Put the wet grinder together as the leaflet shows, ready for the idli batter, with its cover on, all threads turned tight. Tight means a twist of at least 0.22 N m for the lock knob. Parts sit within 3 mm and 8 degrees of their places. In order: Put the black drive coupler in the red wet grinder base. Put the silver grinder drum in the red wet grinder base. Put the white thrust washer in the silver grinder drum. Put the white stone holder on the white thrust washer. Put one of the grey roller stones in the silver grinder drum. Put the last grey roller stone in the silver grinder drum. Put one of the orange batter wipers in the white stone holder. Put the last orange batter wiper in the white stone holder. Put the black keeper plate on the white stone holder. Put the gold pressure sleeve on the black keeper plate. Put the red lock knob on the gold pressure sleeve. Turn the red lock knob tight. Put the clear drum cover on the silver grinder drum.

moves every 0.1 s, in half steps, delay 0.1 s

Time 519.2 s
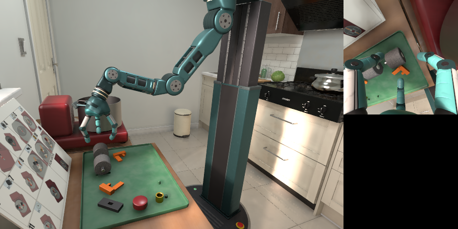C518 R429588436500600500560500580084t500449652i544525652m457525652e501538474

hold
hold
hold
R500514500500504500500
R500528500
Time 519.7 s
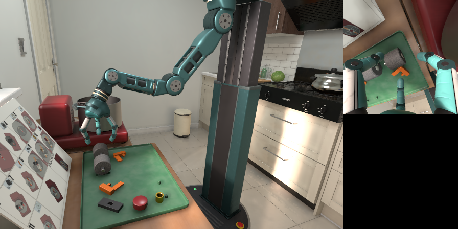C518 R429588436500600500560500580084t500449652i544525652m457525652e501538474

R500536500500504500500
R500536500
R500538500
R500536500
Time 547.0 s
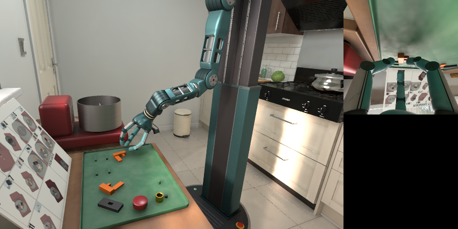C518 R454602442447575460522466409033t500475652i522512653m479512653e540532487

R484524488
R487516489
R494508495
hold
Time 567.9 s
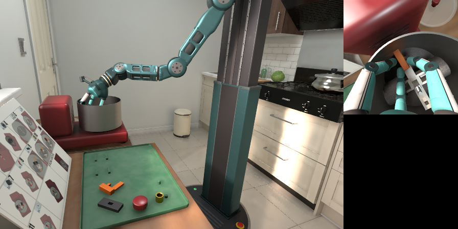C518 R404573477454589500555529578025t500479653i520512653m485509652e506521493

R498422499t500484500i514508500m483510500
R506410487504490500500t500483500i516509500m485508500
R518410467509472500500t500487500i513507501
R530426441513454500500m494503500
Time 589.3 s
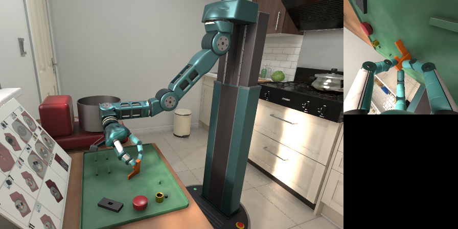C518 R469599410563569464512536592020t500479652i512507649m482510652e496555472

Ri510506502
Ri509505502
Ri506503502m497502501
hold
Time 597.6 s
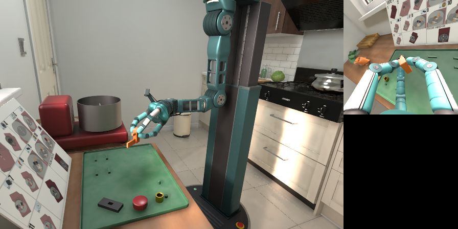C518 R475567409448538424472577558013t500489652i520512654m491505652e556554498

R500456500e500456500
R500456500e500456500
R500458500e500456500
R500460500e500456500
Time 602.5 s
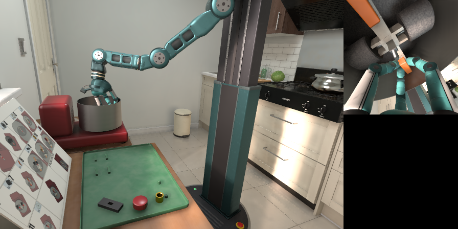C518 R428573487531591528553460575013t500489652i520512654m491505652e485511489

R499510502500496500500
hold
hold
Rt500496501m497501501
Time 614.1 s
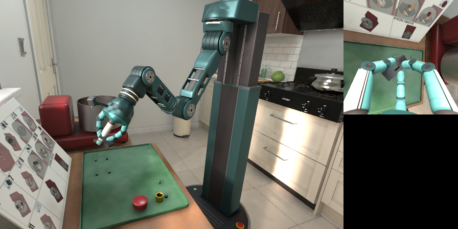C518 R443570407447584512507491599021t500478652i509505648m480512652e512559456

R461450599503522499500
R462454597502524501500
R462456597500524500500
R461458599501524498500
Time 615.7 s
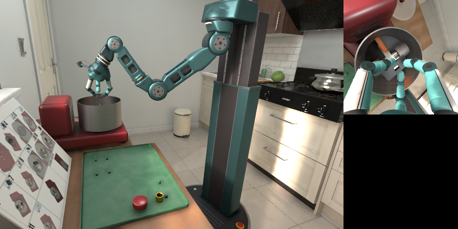C518 R414556486479588542563480575026t500477652i514508651m479512652e484547483

R499530506t500504499i501500500m504497498
hold
hold
hold
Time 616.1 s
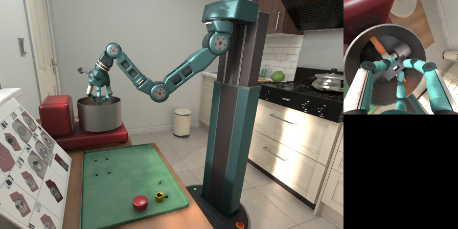C518 R414560487479588542564480574026t500477652i515508651m479512652e486549484

hold
R501506498
R501512498
R501518498
R501522498
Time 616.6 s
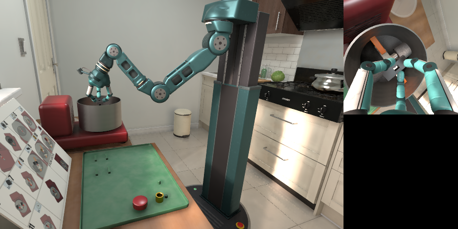C518 R413561487478588542564480574026t500477652i515509651m479512652e487550484

R503526499
R500526500498502499500
R500524500
R500522500500502500500
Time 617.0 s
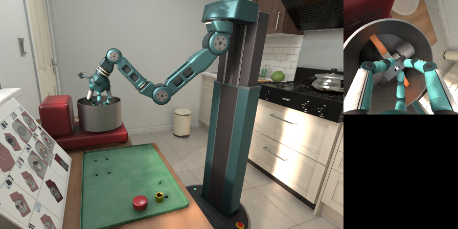C518 R414566487479589542564480574026t500477652i515509651m479512652e489552484

R500518500500504500500
R500514500500508500500
R500514500500508500500
R500514500500506500500
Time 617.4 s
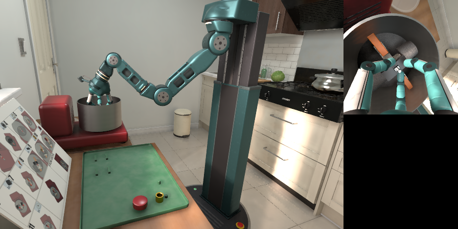C518 R414570487481589542567480571026t500477652i515509651m479512652e490553484

hold
hold
hold
Rt500502499m502499499
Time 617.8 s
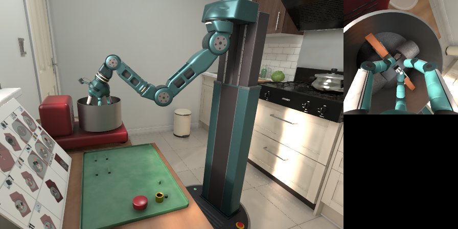C518 R414572487482589543568480570026t500477652i515509651m479512652e490554484

Rt500501500m501500500
Rt500499500i501501500m499500500
Rt500498500i502501500m499501500
Rt500497500i503502500m498501500
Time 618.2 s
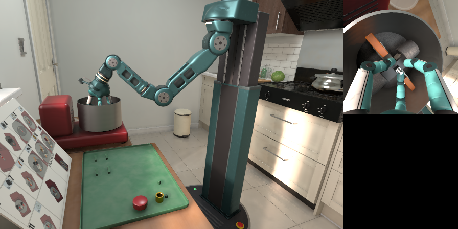C518 R414572487482589543568480570028t500476653i515509651m478513653e490554484

Rt500497500i503502500m498501500
Rt500497500i506503501m498501500
Ri506503502
hold
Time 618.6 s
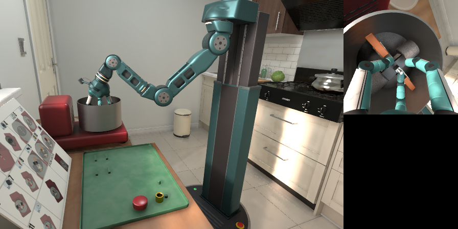C518 R414572487482589543568480570036t500473653i520511651m476514653e490554484

Ri503502501
hold
hold
R500490500
R500470500
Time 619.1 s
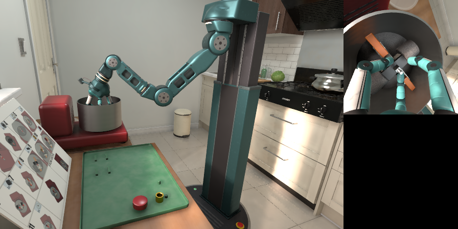C518 R414571487482589543568480570039t500472653i524514652m475514653e490553484

R502444496
R506420492499498502500i501500500
R521416475497488507500
R540430450494474517500
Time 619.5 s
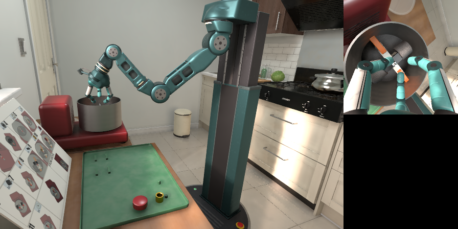C518 R415556484478589541566483573040t500472653i524514652m475514653e486549482

R558454430491464522500
R567478417490460522500
R569498413490460515500
R567510412491460509500
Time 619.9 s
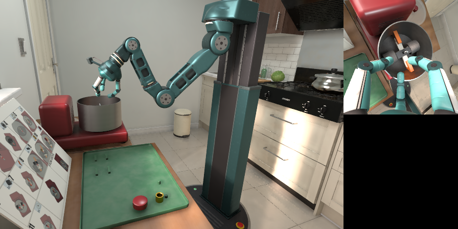C518 R428550468455586526545497589040t500472653i524514653m475514653e495556478

R565518411495462502500
R565522411495462497500
R564526413495462496500
R563528415495462496500
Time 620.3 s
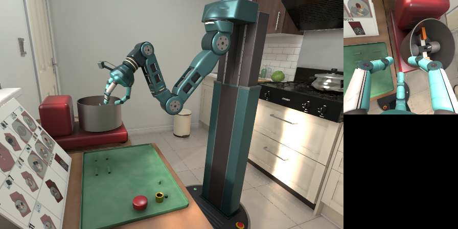C518 R441554449450586509519500598040t500472653i524514653m475514653e504562474

R563530415496464494500
R563532415497464492500
R561534416500462491500
R561538416502462487500
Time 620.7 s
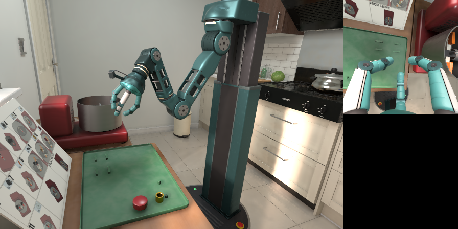C518 R454561431453588495492501600040t500472653i524514653m475514653e511565470

R560538418502464487500
R560540418502464487500
R560540418501464489500
R560542418500464491500
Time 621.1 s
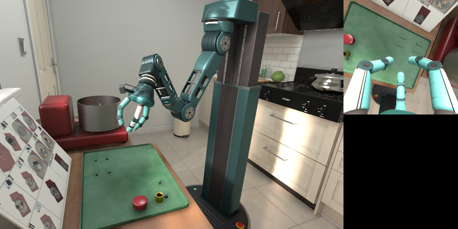C518 R467569413463592486467501594040t500472653i524514653m475514653e516566466

R559544420500464491500
R559544420500464491500
R557544419502464492500
R557548419505466489500
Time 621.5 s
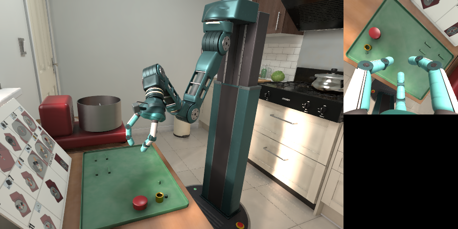C518 R481580393475595479441502581040t500472653i524514653m475514653e520566461

R555550422506468487500
R551550427506470487500
R544546437506474487500
R535540450505478489500
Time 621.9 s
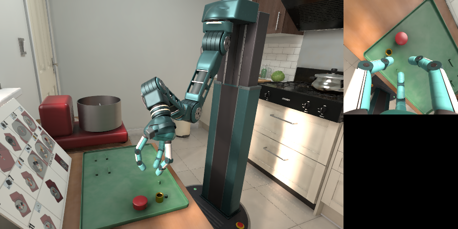C518 R492590379488597481426504568040t500472653i524514653m475514653e520562453

R524534465503484493500
R514526480502492496500
R507516490
hold
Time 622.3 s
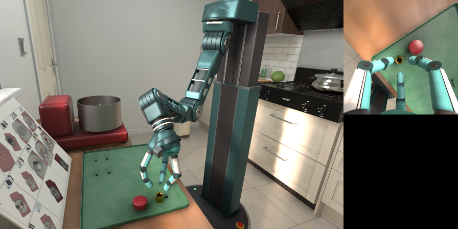C518 R495595375491598482423505564040t500472653i524514653m475514653e520560449

hold
hold
hold
R500514500498498499500
R500528500
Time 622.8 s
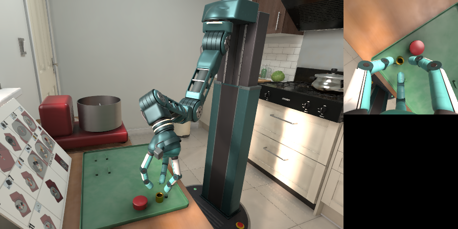C518 R495595375491598481423505563040t500472653i524514653m475514653e521560450

R499536502
R498536499
R500532500
R500524500
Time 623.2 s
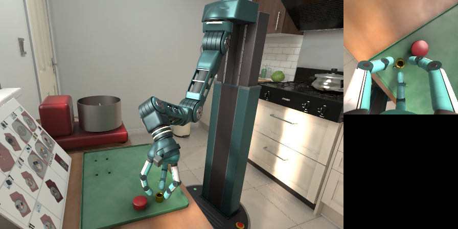C518 R494603375492598481422506563040t500472653i524514653m475514653e521561451

R500512500
R500504500
hold
hold
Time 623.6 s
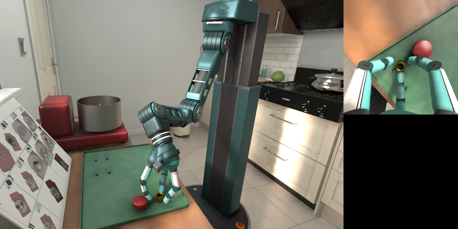C518 R495605375492598481422506563040t500472653i524514653m475514653e521561451

Rt500503500i497499500m503498500
Rt500505500i496497500m505497500
Rt500505500
Rt500505500i496497500m505497500
Rt500505500i496497500m505497500
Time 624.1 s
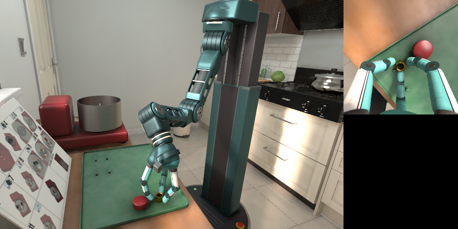C518 R495605375492598481422506563029t500478652i520512653m480511653e521561451

Rt500505500i496497500m505497500
Rt500505500i495497500m505497500
Rt500501500i495497500m501500500
Rt500502499i498499499m503498499
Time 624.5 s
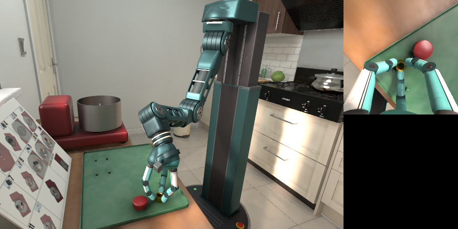C518 R495605375492598481422506563021t500481653i516509653m484509653e521561451

Rt500506497i494496496m508495496
Rt500509496i490494494m512493494
hold
R500498500i491495496
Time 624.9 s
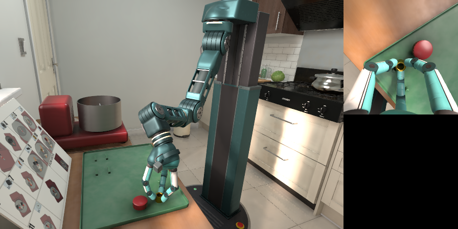C518 R495605375492598481422506563019t500482652i515509652m485509653e521561451

R500484500
R500470500
R500462500
R500462500
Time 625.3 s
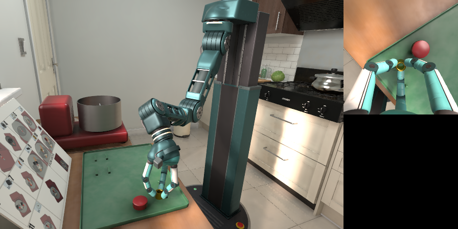C518 R495600375492598480422506563019t500482652i515509652m485509653e521561451

R500468500
R500478500
R500488500
hold
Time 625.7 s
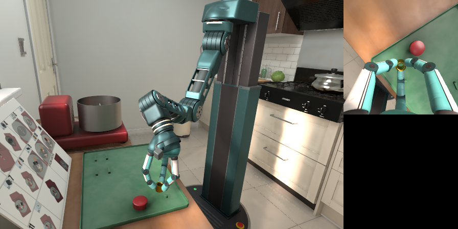C518 R495595375492598481422506563019t500482652i515509652m485509653e520560450

hold
hold
R492484512497506501500
R483468525496514500500
R469454545492526503500
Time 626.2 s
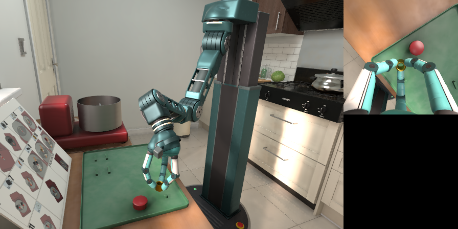C518 R493593376491597480424506565019t500482652i515509652m485509653e520561452

R456446563489534504500
R448444575489538504500
R444446579489540504500t500510496i489494495m512492493
R444450579492540503500t500511495i488493494m514491492
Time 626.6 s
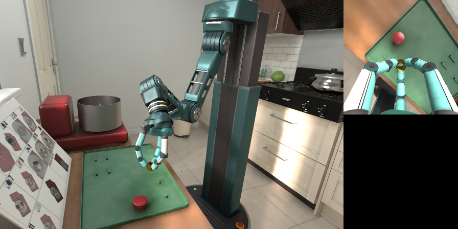C518 R484582389483595475442511581019t500482652i515509652m485509653e520565461

R441450580493540501500i487492493m514491492
R441452580496540500500m514491492
R440454582496542500500i488492493m514491492
R440454582496542498500m514491492
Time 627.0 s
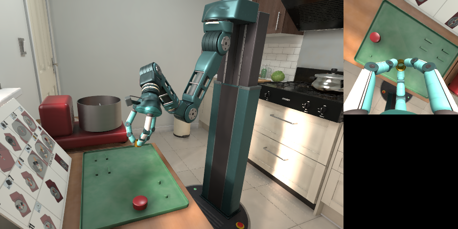C518 R472572406475594476467515593018t500483652i515509652m485509653e516566467

R440456582498542499500
R439458581498542499500
R438460583498544499500
R438460583498544499500t500508496i492495496m510493494
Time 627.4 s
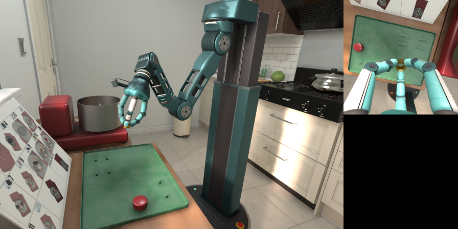C518 R459563424470594482498518598018t500483652i515509652m485509653e509564472

R439462584498544499500m510493494
R439464586498544499500i491495496m510492494
R437466585498544499500t500508497i492495496m510493495
R437470585497544501500i492495496m510493495
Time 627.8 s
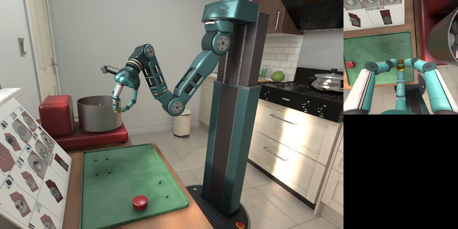C518 R446555442467594490529520594019t500483652i515509652m485509652e500560477

R436472587497544501500t500509496i490494495m511492494
R435476589497544496500t500508496i491494495m511492494
R433480588499544493500m511492494
R433488588501544489500t500509496i490494495m512491493
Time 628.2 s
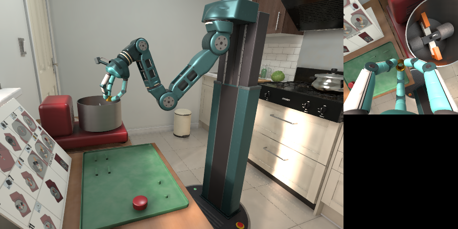C518 R432549461467594499557521579019t500483652i515509652m485509653e492555483

R434498586501542485500t500510495i489493494m513490492
R439512581502542481500t500511495i488492494m514490492
R445528573503538479500m514490492
R460540552502528483500m514490492
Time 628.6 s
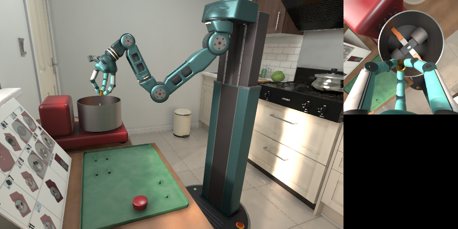C518 R418551481483598508583510555018t500483652i515509652m485509652e484548489

R476546531502516487500m514490492
R489540513503506495500m514490492
R496528503t500509496i490494495m512491493
R500514500500500500500t500508497i491494496m510492494
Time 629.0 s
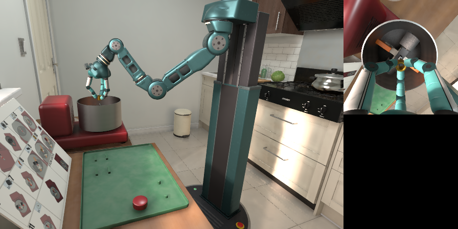C518 R415559485489599510587504549018t500483652i515509652m485509652e484548490

Rt500507497i492495496m509492495
Ri492495496m509492495
Rt500508497i492495496m509492495
R501502498i492494496m509492495
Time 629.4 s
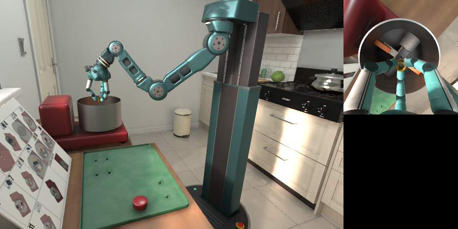C518 R415560485489599510587504549019t500482652i516509652m485509652e485548490

R501506498m509492495
R501512498m509492495
R501518498m510492495
R498520499m510492495
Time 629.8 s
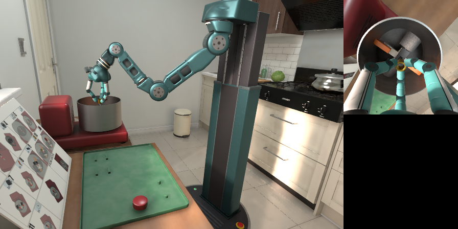C518 R415563485490599510587504549019t500483652i516509652m485509653e486550490

R498522499m510492495
R500524500m510492494
R502524501m510492494
R500524500i492494496m510492494
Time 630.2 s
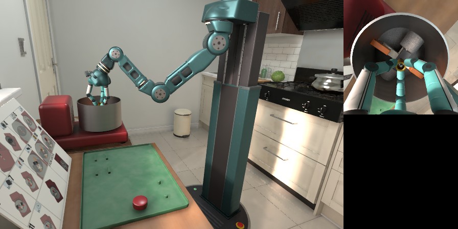C518 R415567485490599510587504549019t500482653i516509652m485509653e488552490

R500522500i492494496m509492494
R500520500i492494496m509492494
Ri492494496m509492494
Ri492494496m509492495
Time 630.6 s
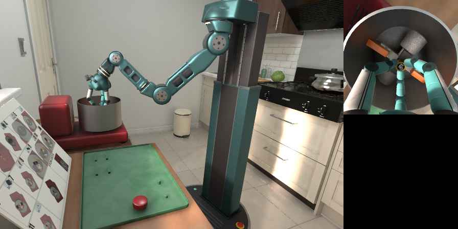C518 R415571485490599510587504549019t500483652i516509652m485509652e489553490

R500500500i492494496m509492495
Ri492494496m509492495
Rt500506497i494496497m507494496
Rt500502499i498499499m502498499
Rt500499500i501500500m499500500
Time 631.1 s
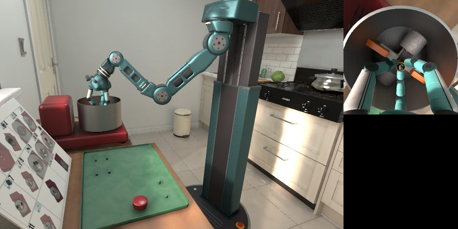C518 R415571485489599510587504549019t500482652i516509652m485509652e489553490

Rt500499500i501501500m499501500
Rt500498500i502501500m499501500
Rt500498500i502501500m498501500
Rt500494500i505503500m495503500
Rt500489500i509505500m491505500
Rt500488500i510506500m489506500
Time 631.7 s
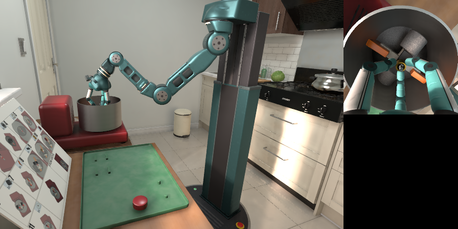C518 R415571485489599510587504549030t500477653i520512652m480511653e489553490

hold
hold
hold
hold
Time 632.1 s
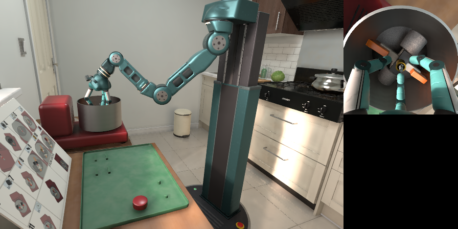C518 R415571485489599510587504549051t500467653i529517652m471517653e489553490

hold
R500496500
R500480500
R501460498
R503436495501500503500
R509422486500498504500
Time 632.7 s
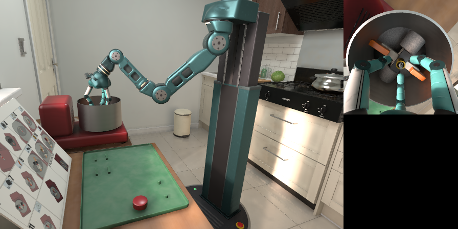C518 R415565484489599510587505549051t500467653i529517652m471517653e487550490

R527432458498492513500
R544454428495486520500
R555480409493482523500
R558494403493480523500
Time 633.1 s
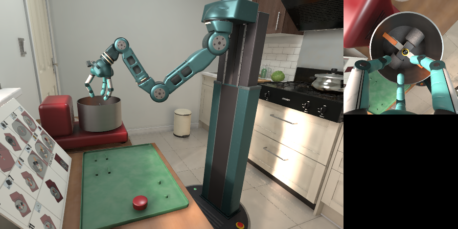C518 R421553474477597507582515555051t500467653i529517652m471517653e490553484

R557506405494478517500
R556512407494478513500
R554516406495478506500
R554518406496478503500
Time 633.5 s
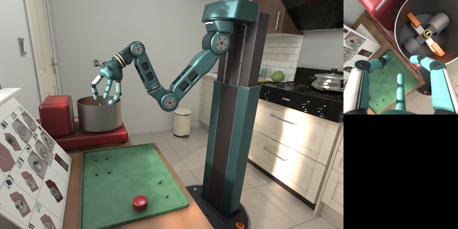C518 R432554454465594498570527566051t500467653i529517652m471517653e500560477

R552518405496478500500
R553522408496478498500
R553524408496478498500
R551526407496478498500
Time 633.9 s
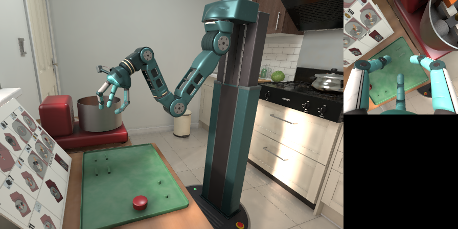C518 R443558434466593491559529575051t500467653i529517652m471517653e508564470

R551528407496478498500
R552530410498478499500
R552532410498478499500
R551534409497480496500
